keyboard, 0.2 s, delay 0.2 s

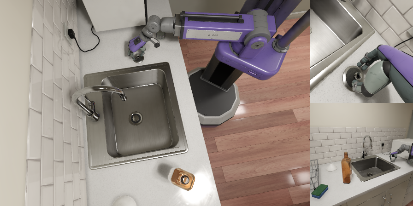R -108 970 620, 0 100 0, -93 0 -36, 35, tips 15 22 122, 24 73 123, 6 73 123, -9 31 78, -19 32 71. Camera 1911, -1 95 32, 100 1 0

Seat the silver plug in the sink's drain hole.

> d1 s1
